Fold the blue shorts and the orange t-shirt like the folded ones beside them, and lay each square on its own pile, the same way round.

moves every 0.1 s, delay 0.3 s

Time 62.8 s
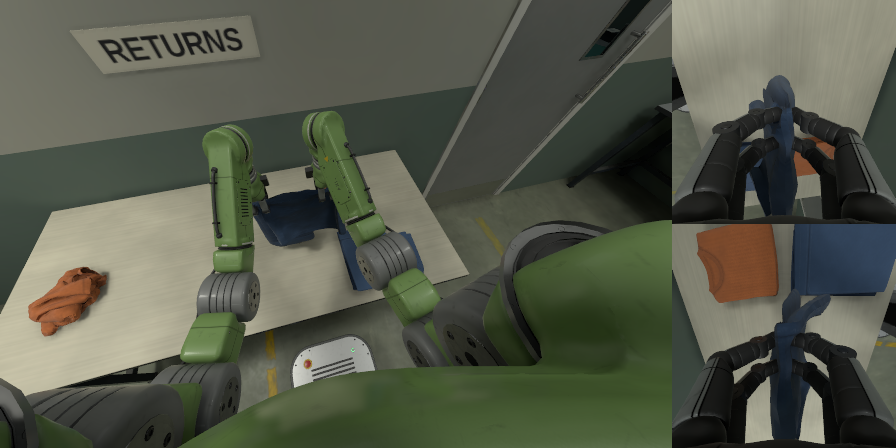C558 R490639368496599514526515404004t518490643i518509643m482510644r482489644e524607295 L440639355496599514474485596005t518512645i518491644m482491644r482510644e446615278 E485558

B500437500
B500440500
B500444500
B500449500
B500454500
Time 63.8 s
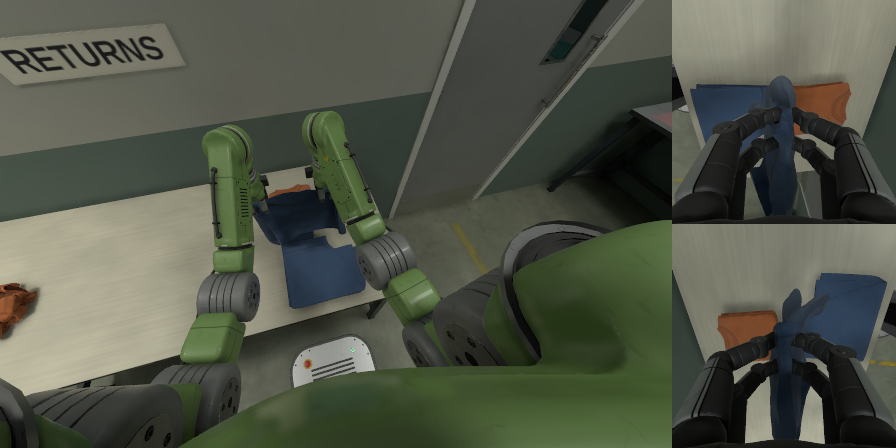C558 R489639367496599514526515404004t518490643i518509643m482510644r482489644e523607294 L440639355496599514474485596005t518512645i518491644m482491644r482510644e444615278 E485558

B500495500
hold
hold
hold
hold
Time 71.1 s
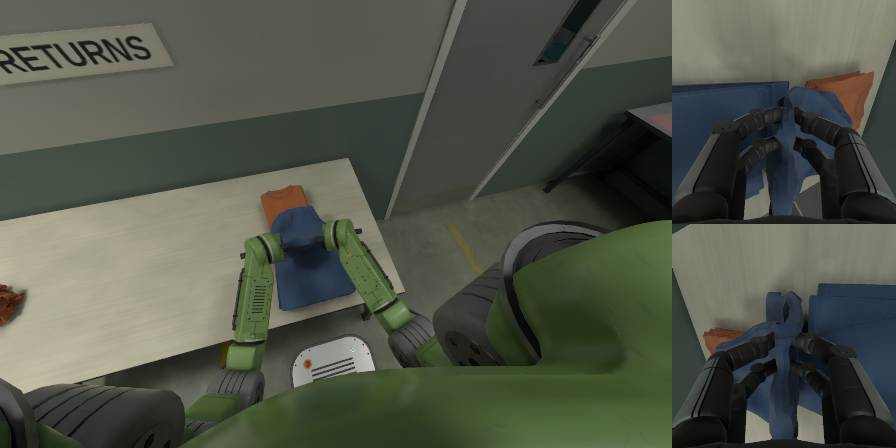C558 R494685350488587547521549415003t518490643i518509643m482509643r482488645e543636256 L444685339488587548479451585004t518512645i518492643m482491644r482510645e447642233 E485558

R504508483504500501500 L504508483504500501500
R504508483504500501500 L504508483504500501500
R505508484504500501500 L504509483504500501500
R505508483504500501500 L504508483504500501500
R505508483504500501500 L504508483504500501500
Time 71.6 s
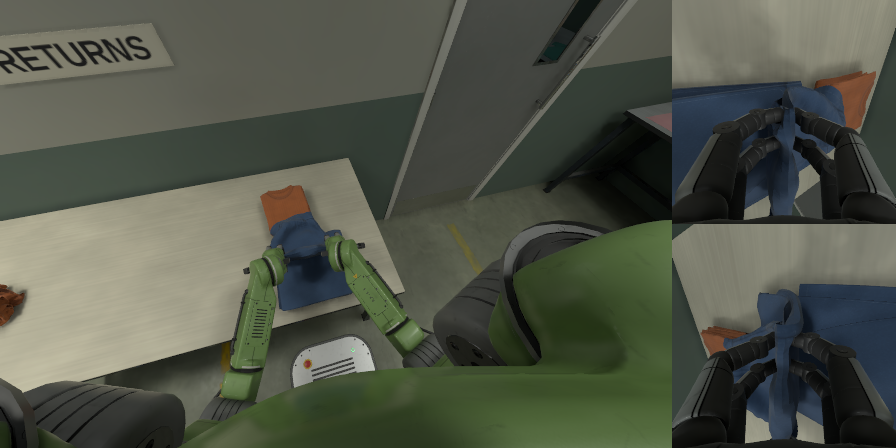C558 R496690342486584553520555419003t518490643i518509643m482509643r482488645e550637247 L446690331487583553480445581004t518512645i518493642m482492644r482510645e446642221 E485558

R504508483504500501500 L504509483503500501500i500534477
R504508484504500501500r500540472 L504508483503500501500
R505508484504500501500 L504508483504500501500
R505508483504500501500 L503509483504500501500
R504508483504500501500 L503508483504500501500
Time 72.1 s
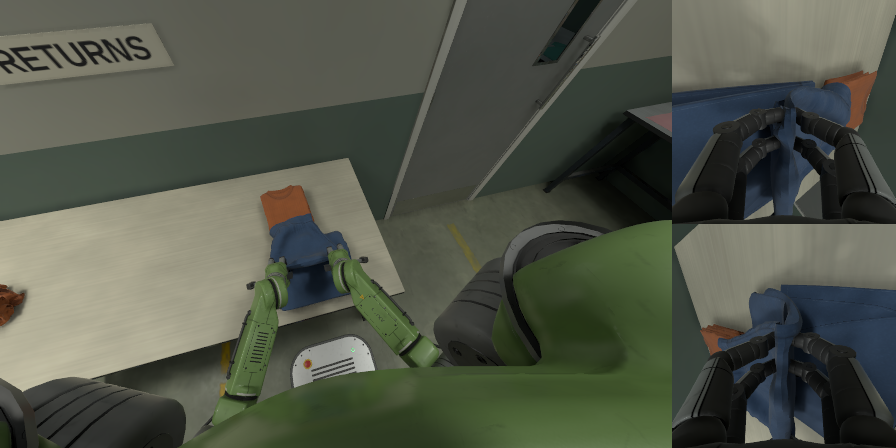C558 R498694335485580558520560423003t518489643i518509643m482509643r482488645e556636241 L448694324486580558481440578003t518513645i518493642m482492644r482510645e443641212 E485558

R504508483503500501500 L504508483504500501500
R505508483503500501500 L504508482503499501500
R505508484504500501500 L504508483503499501500
R504507484504500501500t500526485 L503508483504500501500
R504507484504500501500 L503508483504500501500
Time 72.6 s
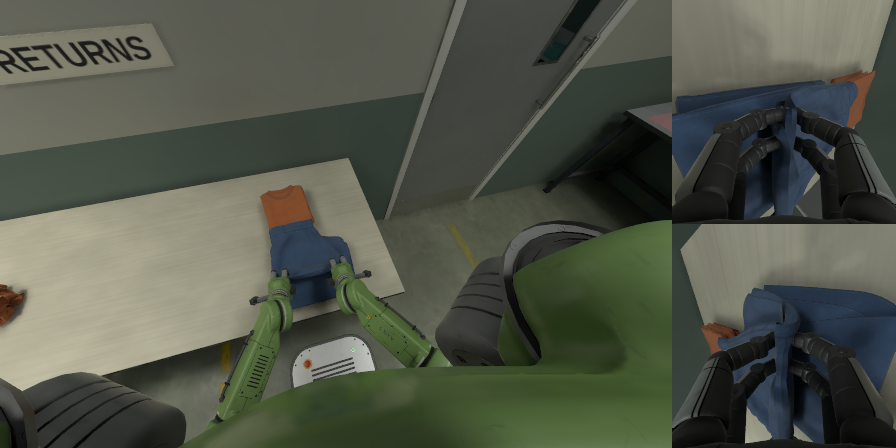C558 R500699326484576563519566427003t518489644i518508643m482508643r482488645e566634236 L451698314484575564482434573003t518513645i518494642m482492643r482510645e437638202 E485558

R505508483504500501500 L504508483503500501500
R505508483504500501500 L504508483503500501500
R504507484503501501500 L504507484503500501500
R502504490 L502505489
hold
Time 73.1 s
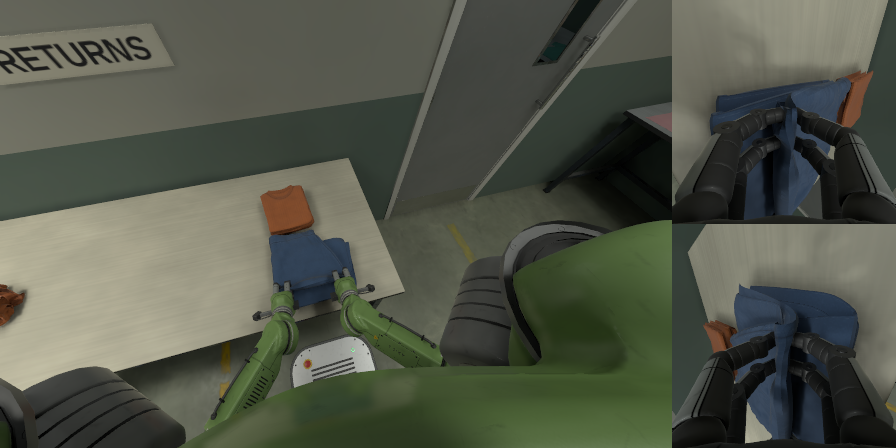C558 R502702318482571568518571431003t518489644i518508643m482508643r482488645e574633237 L452702307483571568483430569003t518513645i518494642m482492643r482511645e431636198 E485558

R501500500500500500500
hold
hold
hold
hold
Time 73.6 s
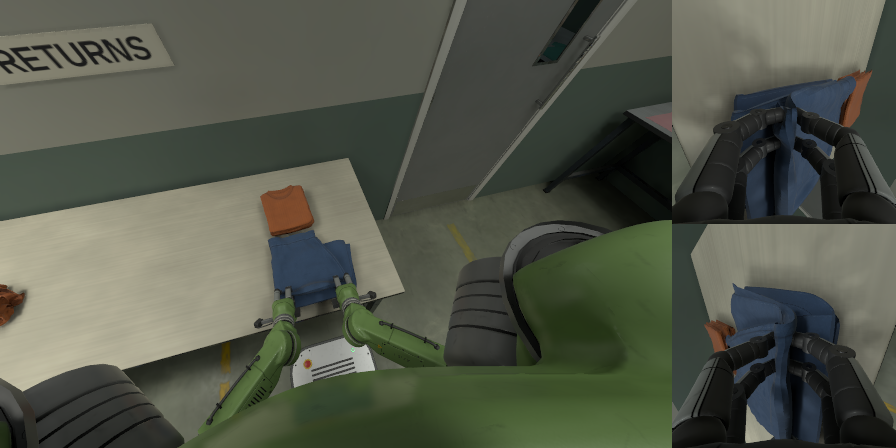C558 R503704315482569570517572433003t518489644i518508643m482508643r482488645e578632240 L453703303483570570483428568003t518513645i518494642m482492643r482511645e426635198 E485558

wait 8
R502500497501500500500 L502501497501499500500
R504500495502500500500 L504501495502499501500
R505501494 L505502494
R505501494502500501500 L505502494501500500500
R505501493 L505501493502500500500
R506501493502500500500 L505501493
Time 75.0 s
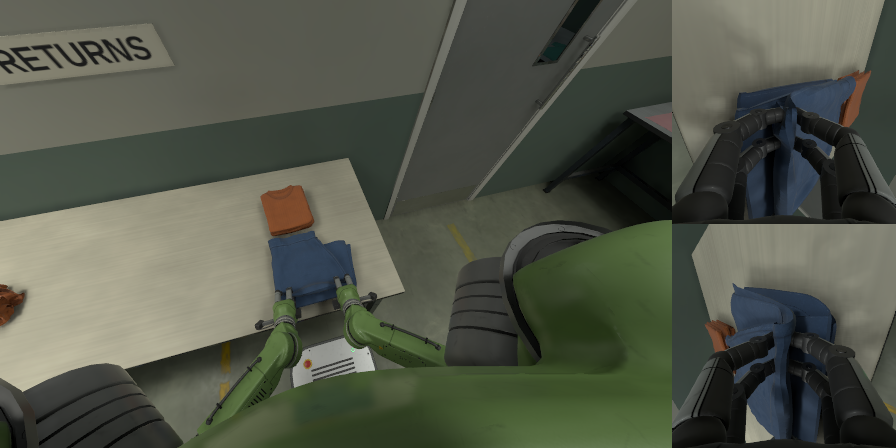C558 R504704314482569570517573434003t518489644i518508643m482508643r482488645e580631240 L454704302482568571483427566003t518513645i518494642m482492643r482511645e423635199 E485558

R505501494 L505502494501499501500
R505501494501500500500 L505501495501499501500
L503501496
hold
hold
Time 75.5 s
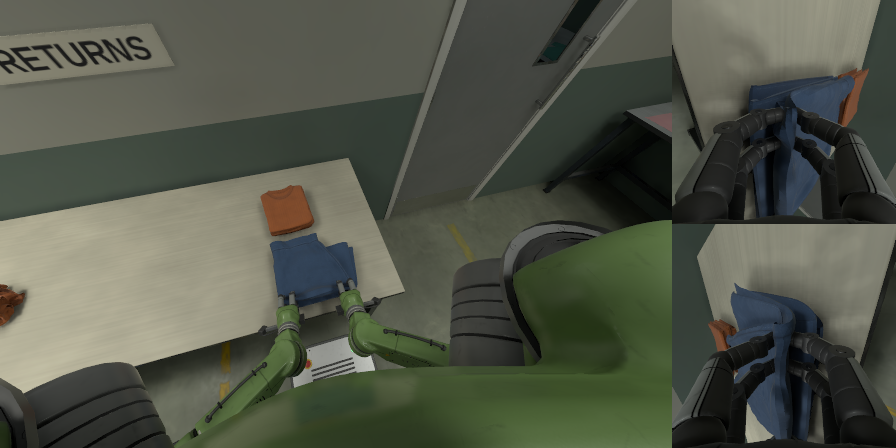C558 R506704310481566572517575436003t518489644i518508643m482508642r482488645e585630244 L457704299481566573484425564003t518513645i518494642m482492643r482511645e417635204 E485558

L500500500
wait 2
L500499499
R501499499t501526485i500466477m500466478r500539473 Lt501472484i500531480m500535477r500462474
Rt501524487i500469480m500468481r500537476 L500499499t500476487i500527485m500530482r500466479
Rt500523487i500470481m500469481r500536477 Lt500477488i500525486m500528483r500468481
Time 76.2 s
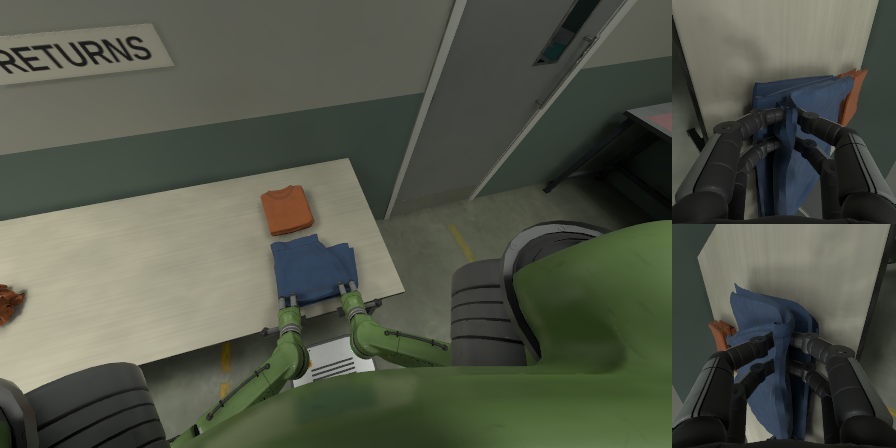C558 R507704310481566573517575436003t518489644i518508643m482508642r482488645e585630245 L458704298481566573484425564003t518513645i518494642m482492643r482511645e417635205 E485558

R500498499t500518491i500476487m500476488r500529484 L500499499t500482491i500519491m500522488r500475486
Rt500506498i500494498m500493498r500512495 L500498500t500493497i500504500m500506498r500491496
R501498499t500495502i500508503m500508504r500497501 L500498500t500503501i500490504m500492503r500505501
Rt500495502i500510503m500510504r500495501 Lt500503501i500489504m500491503r500506501
R500498500t500491501i500513502m500513502r500491500 L501499499t501508501i500485503m500486503r500511502
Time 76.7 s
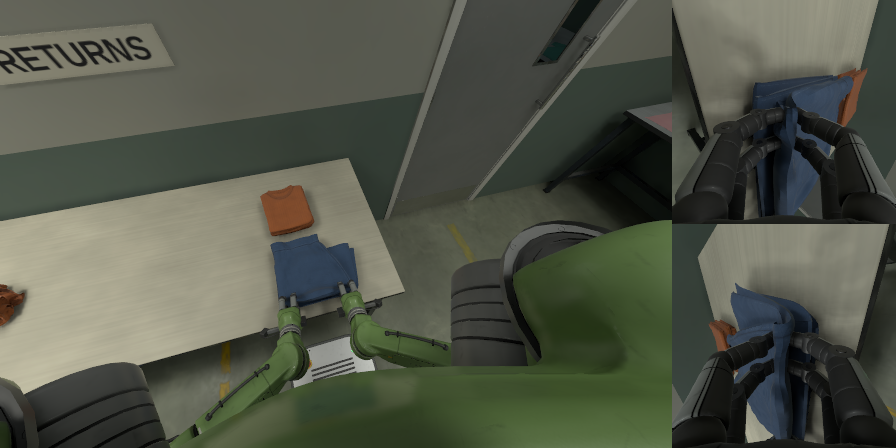C558 R507704309481566573517575436005t518488645i518508644m482508643r482487646e586630245 L458704298481566573484425564005t518514646i518493643m482492644r482511645e416634205 E485558

Rt501496500i500508501m500508501r500495500 L501498500t501503500i500492502m500492501r500506501
R500498500t500494500i500507500m500507500r500493500 L500498500t500506500i500490501m500490500r500507500
Rt500498500i500502500m500501500r500498500 Lt500501500i500494501m500495500r500501500
Rt500495500i500504500m500504500r500495500 L500500499t500506500i500489500m500490500r500506500
R500499499 L500500499i500489500m500491500
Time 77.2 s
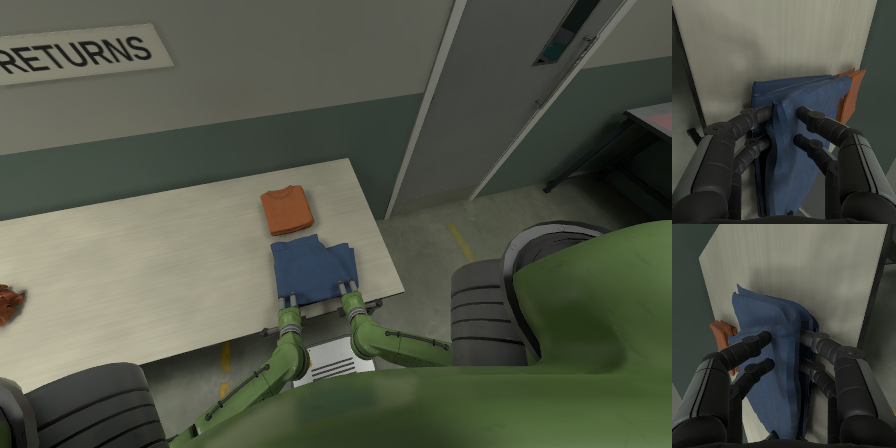C558 R507703309481566573517575436027t519479647i518522647m482522647r482479646e586629245 L458703298481566573484425564024t519520647i518480647m482480647r482520647e416634205 E485558

Li500489500m500491501r500504500
Li500490501m500492501
Rr500499500
hold
hold
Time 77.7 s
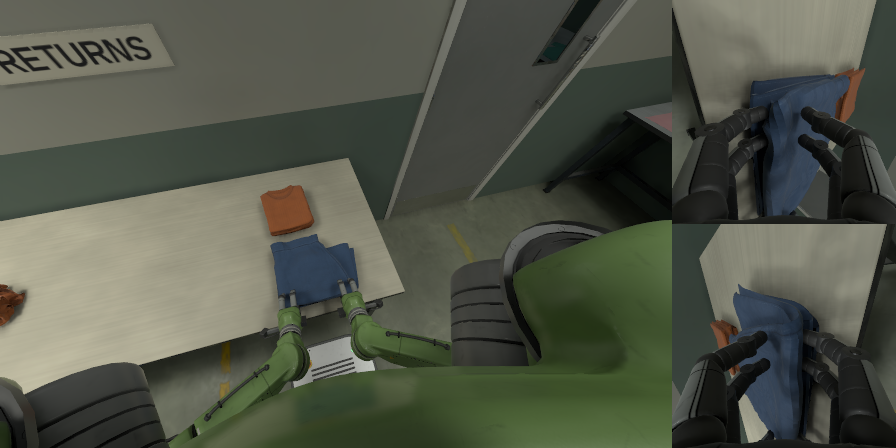C558 R507703309481566573517575436036t518474647i518526647m482526647r482474647e586629246 L458702298481566573484425564037t519526647i518473646m482473646r482526647e415634205 E485558

hold
R499500501 Lm500495502
R499500502 Li500494502m500496502
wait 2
R500499494t500498500i500502500m500502500r500498500 L500503493500500499500t500502500i500492502m500494501r500503500
R502499488t500495500i500505500m500504500r500495500 L502503486t500504500i500489501m500491500r500505500
R503498485 L503502482i500489501m500491500
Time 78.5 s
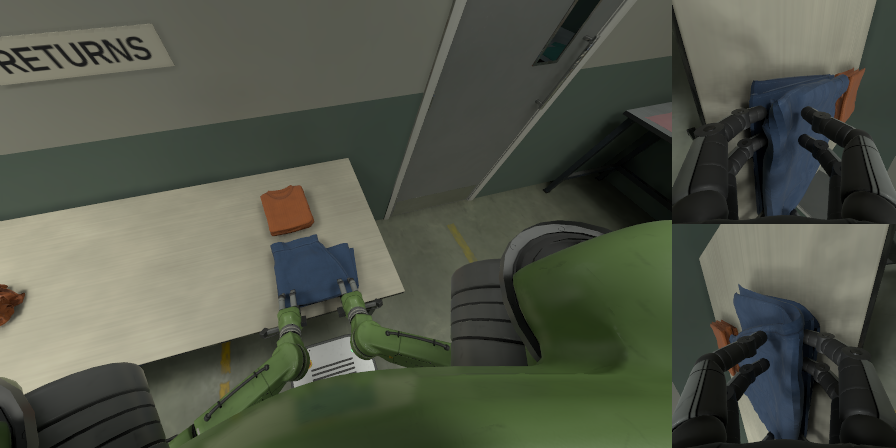C558 R507703310481566573517575436036t518474647i518526647m482526647r482474647e586629245 L458702298481566573484425564038t519526647i518473646m482473647r482526647e415634205 E485558

R504497484499500500500r500497500 L504499482499501500500i500498500m500498500
R504496483498500500500 L505496482498500499500i500504499m500503499
R505495482498501499500 L505494482497500499500i500506499
R505494483498501499500 L504493484
R503492485497500499500 L504492487498500500500m500502500
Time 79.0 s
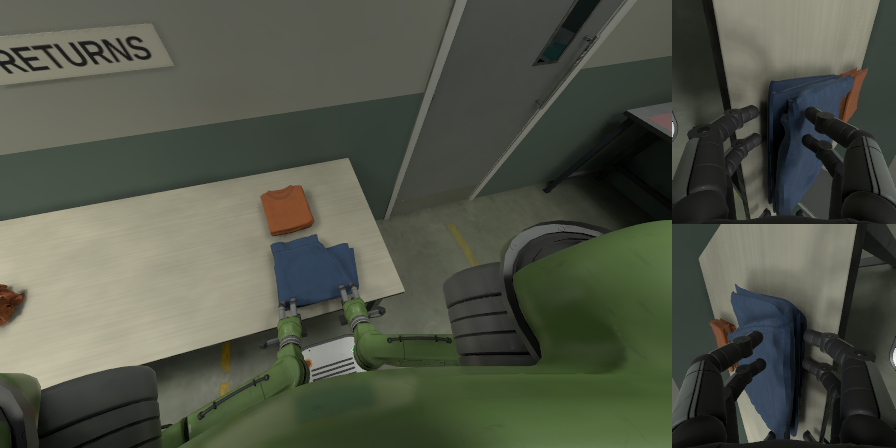C558 R509701301481567572517574435045t518469647i518530647m482530647r482470647e590627259 L460702289482567572483426565049t519530647i518465648m482466647r482531647e406632213 E485558

R502491490496500499500 L503491490496500499500
R502490493495500499500 L501490493494500499500
R501487495494500498500 L501487495494500498500
R501485496493500498500 L502484496494500498500
R500482496493500498500 L501482497493500498500
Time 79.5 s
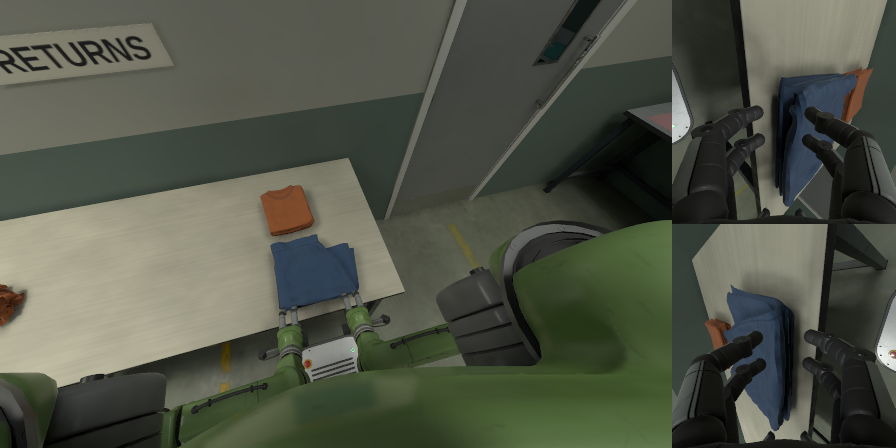C558 R511697295482572568517570431045t518469647i518531647m482530647r482470647e591625268 L461698282483572567482431570045t519530647i518469647m482469647r482531647e402630218 E485558

R501481497493500498500 L500481498493500498500
R500479499493500498500 L500479499493500498500
R500480500494500499500 L500480499494500499500
R500487500 L500487500496500499500
R500495500499500500500
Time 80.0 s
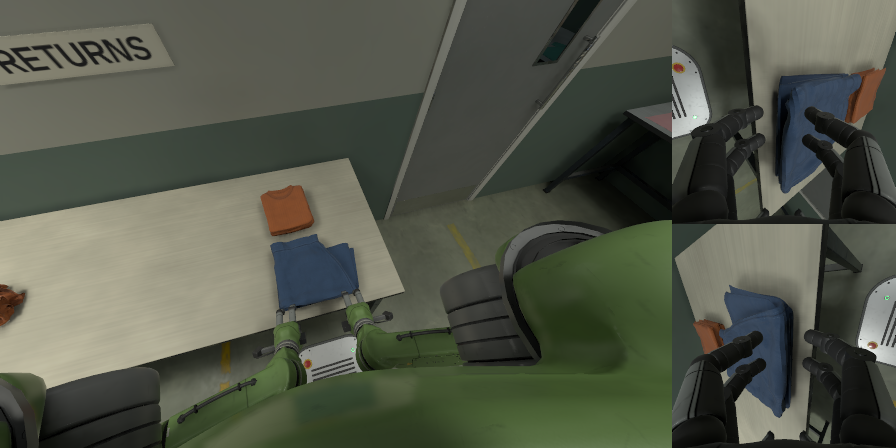C558 R511688293485580558520559422045t518469647i518531647m482530647r482470647e595621258 L462689281486580558480441578045t519530647i518469647m482470647r482531647e403628209 E485558

hold
hold
Re501513500 Le500500499
hold
hold
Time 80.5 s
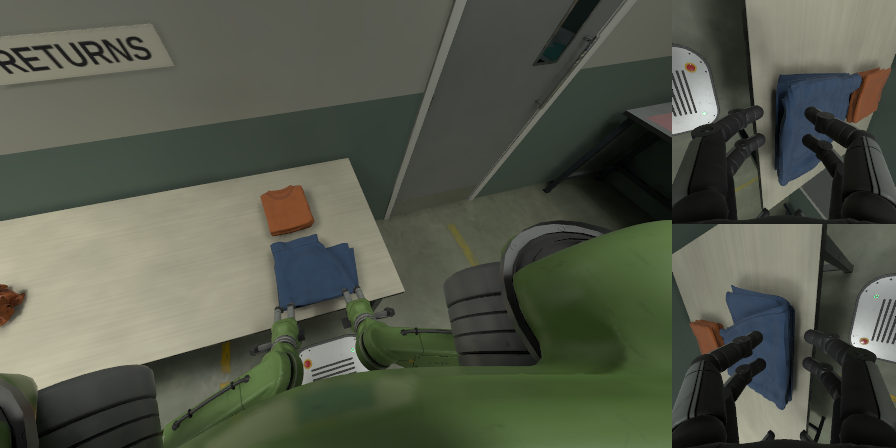C558 R511685293485582555520557420045t518469647i518531647m482530647r482470647e596620255 L462685280487583555479444580045t519530647i518469647m482470647r482531647e404627207 E485558

L499501500
hold
hold
hold
B500501500
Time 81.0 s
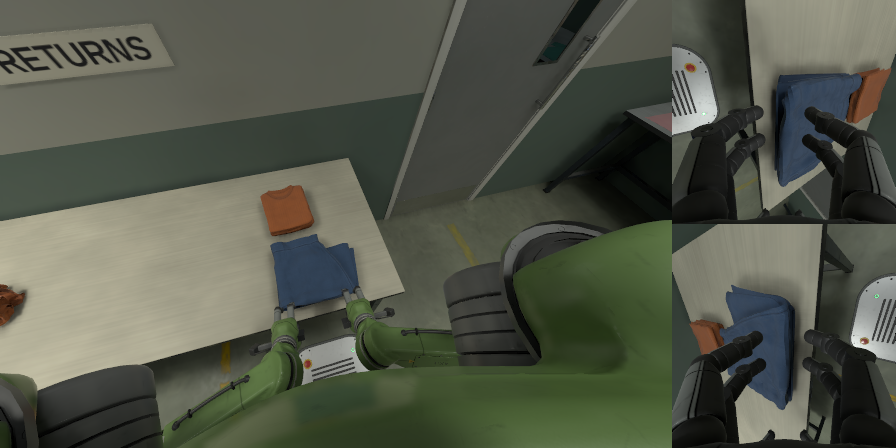C558 R511685293485582555520557420045t518469647i518531647m482530647r482470647e596623255 L462686281487583555479444580045t519530647i518469647m482470647r482531647e405627206 E485558

B500504500
B500508500
B500512500
L498500499 B501515500
B501519500
B501523500
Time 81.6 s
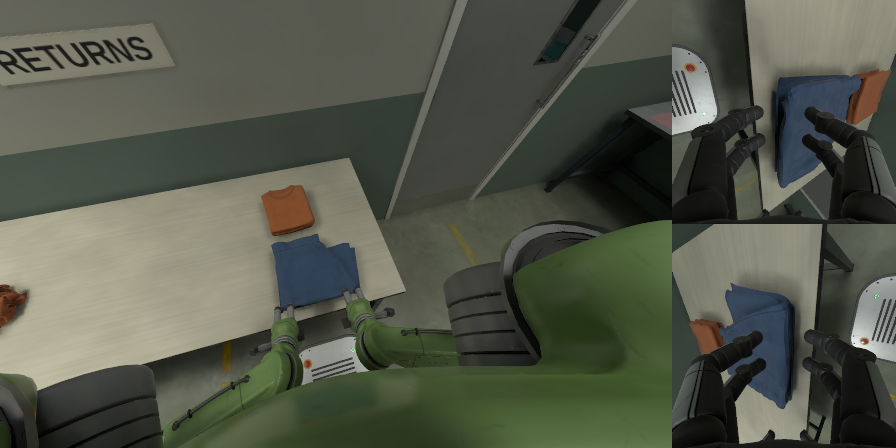C558 R510685293485582555520557420045t518469647i518531647m482530647r482470647e596623254 L461686280487583555479444580045t519530647i518469647m482470647r482531647e404627206 E485558

B501527500
B501531500
B501534500
B501538500
B501541500
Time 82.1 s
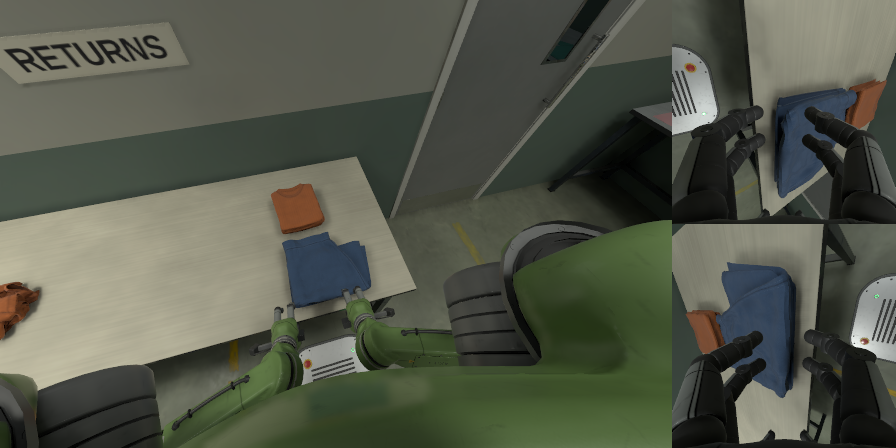C558 R511685293485582555520557420045t518469647i518531647m482530647r482470647e595623254 L461686280487583555479444580045t519530647i518469647m482470647r482531647e404627206 E485558

B501544500
B502547500
B502550500
B502553500
B502556499
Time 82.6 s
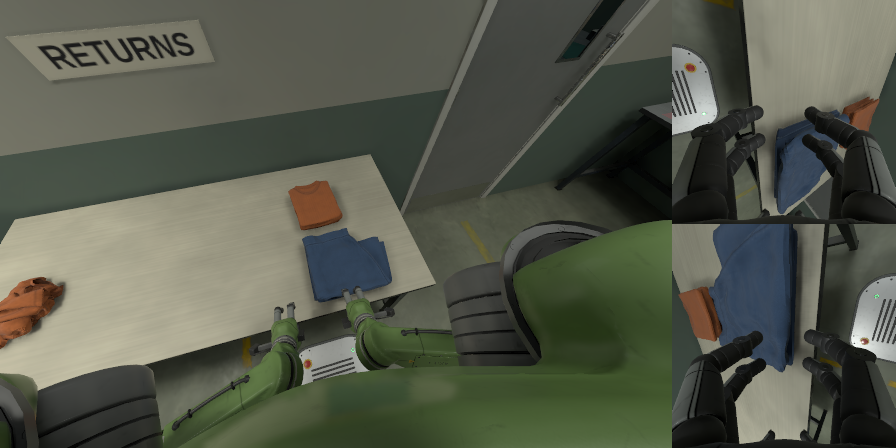C558 R511685293485582555520557420045t518469647i518531647m482530647r482470647e596623255 L462686280487583555479444580045t519530647i518469647m482470647r482531647e404627207 E485558

B502558499
B502560500
B502562500
B502564500
B502565500
